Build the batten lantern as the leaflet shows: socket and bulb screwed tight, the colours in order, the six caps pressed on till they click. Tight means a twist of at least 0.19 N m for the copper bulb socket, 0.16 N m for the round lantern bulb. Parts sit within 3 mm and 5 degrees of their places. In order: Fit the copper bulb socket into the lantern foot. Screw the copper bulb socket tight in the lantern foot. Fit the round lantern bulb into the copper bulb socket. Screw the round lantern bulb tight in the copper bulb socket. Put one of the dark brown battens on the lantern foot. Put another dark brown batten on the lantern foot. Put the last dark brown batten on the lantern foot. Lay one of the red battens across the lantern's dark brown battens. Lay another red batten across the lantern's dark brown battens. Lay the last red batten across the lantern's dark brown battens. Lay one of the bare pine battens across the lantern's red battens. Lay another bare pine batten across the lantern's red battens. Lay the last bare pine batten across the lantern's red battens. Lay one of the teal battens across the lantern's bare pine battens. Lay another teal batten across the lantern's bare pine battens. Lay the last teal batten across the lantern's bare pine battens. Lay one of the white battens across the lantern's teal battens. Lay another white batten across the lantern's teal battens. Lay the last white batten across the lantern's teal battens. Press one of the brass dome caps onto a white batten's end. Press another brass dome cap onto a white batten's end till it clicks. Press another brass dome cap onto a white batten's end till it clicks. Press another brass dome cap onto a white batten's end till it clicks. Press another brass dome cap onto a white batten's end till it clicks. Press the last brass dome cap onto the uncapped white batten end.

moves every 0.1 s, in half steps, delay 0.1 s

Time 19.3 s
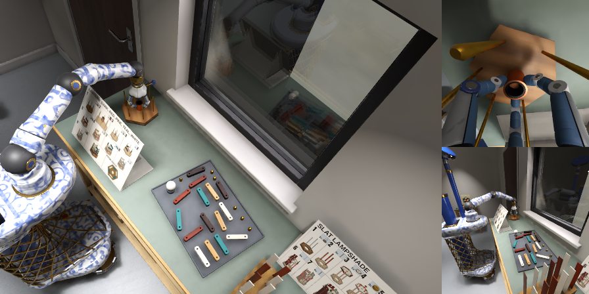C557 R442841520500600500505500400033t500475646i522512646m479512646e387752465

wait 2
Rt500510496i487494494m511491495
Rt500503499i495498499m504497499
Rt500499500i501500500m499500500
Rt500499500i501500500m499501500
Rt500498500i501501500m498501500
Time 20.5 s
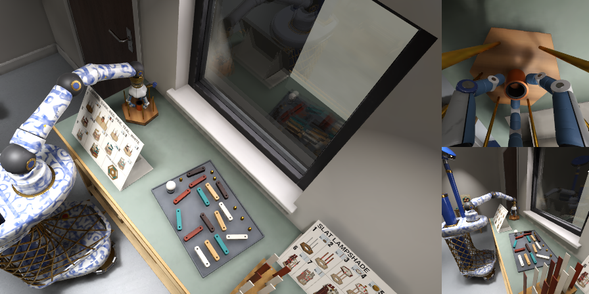C557 R442841520500600500495500400043t500471646i526514646m475514646e387753465

R501498498500496500500t500499500i501501500m498501500
R501498498501476498500t500498500i501501500
R500500500501450498500i501501500
R500500500500422500500t500499501
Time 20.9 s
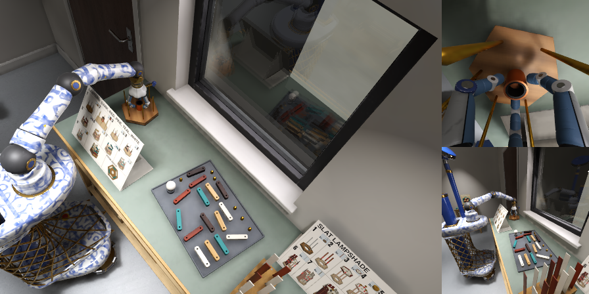C557 R442841520500600500508500400046t500469646i527515646m473515646e387753465

R500498500500400500500
R500498500500390500500
R501500498500388500500e510496494
R500500500500388500500
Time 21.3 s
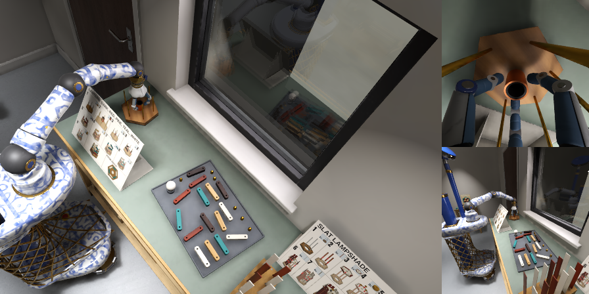C557 R442841520500600500575500434047t500469647i527516646m473515646e389751464

R500498500500388500500m499501501
R502498499500388500500
R500500500500388500500
R500500500500388500500
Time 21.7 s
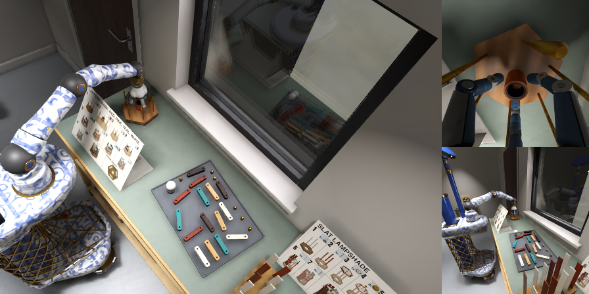C557 R442841520500600500599500514048t500469647i527516646m472516647e392750462

R500498500500388500500
R501498498500388500500
R500500500500388500500
R500500500500388500500
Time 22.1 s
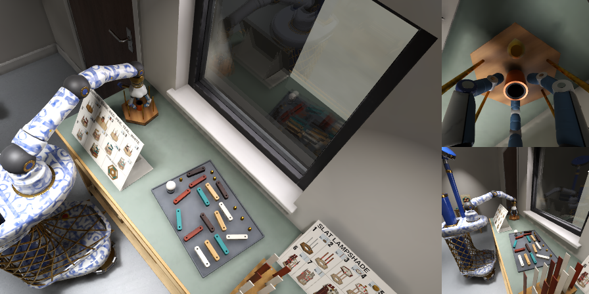C557 R442841520500600500554500584048t500469647i527516646m472516647e395749460

R501500498500388500500
R501498498500388500500
R502498501501388498500
R500500500500388500500
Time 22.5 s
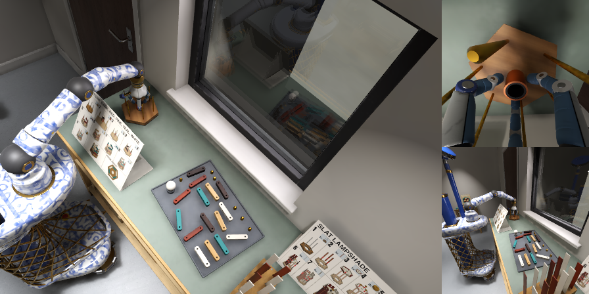C557 R442841520500600500471500596048t500469647i527516646m472516647e399749457

R501500498500388500500
R500500500500388500500
R500500500500388500500
R500500500501388498500
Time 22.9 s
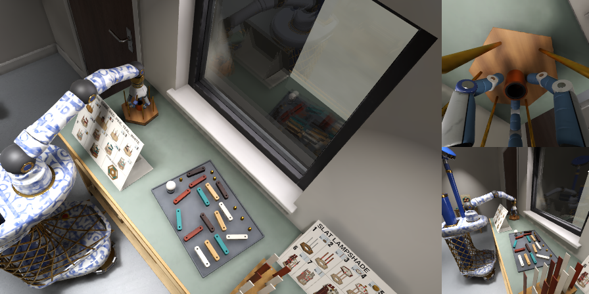C557 R442841520500600500408500540048t500469647i527516646m472517647e402749455

R500500500501392498500
R501498498500412500500
R500500500500438500500
R500500500500468500500
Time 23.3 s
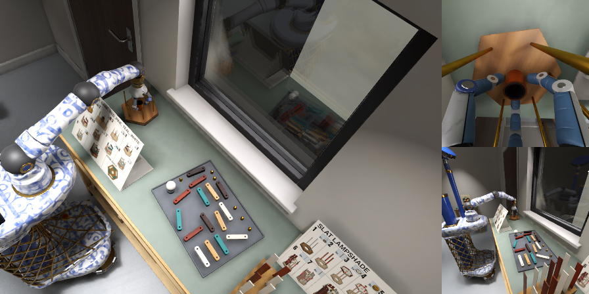C557 R442841520500600500405500469048t500469647i527516646m472516647e405750453

R500500500500490500500
hold
hold
Rt500506500i496498501m505497500
hold
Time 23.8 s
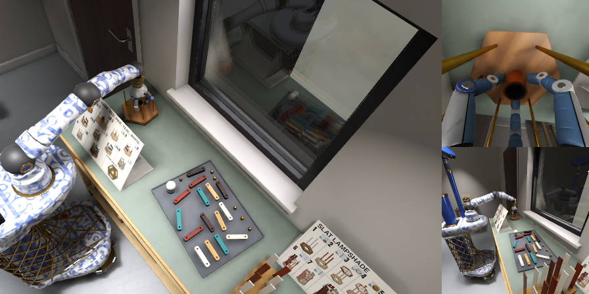C557 R442841520500600500408500460047t500469647i527516646m472516647e406750453

Rt500506500i496497500m505497500
Rt500501500
Rt500505498i493496497m507496497
Rt500510496i488493495m512493495
Ri490494496m511493495
Ri489494496m512493495
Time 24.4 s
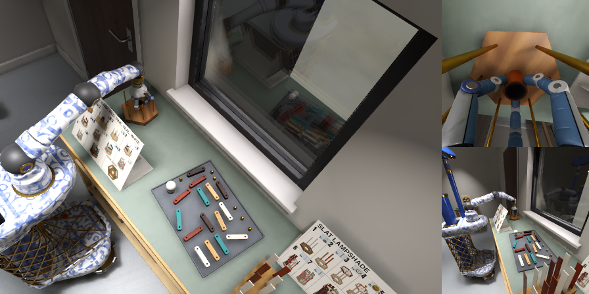C557 R442841520500600500408500460034t500475646i521512646m478513646e406750453

R500498500500512500500
R500498500500536500500
R500498500500564500500m511493495
R500498500500592500500
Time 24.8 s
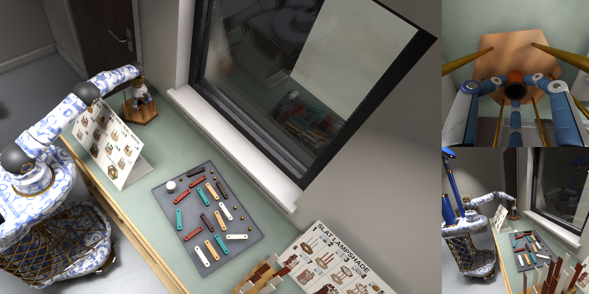C557 R442841520500600500402500479034t500476646i522512646m478513646e406750453

R500498500500608500500
R500498500500612500500t500510496i487494494m512491494
R500498500500612500500t500512495i485493493m513490493
R500498500500612500500m514490493e480498513
